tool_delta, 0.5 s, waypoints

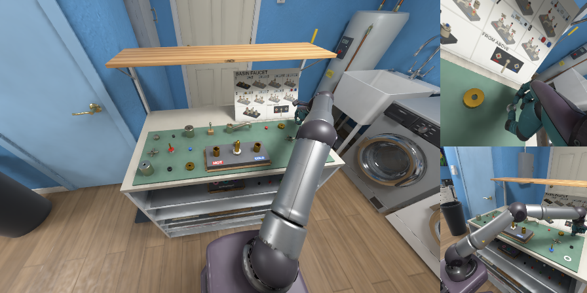R 463 538 724, -1 100 -1, 12 1 99, 7, tips 18 30 107, 18 61 109, 6 44 67, -10 40 59, -21 40 53. Base. Head -7 46. Camera 580, 0 72 70, 100 0 0

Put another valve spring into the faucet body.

R578419447512500498493t500503498i501494497m500501498r499501498l500501499 B500500500
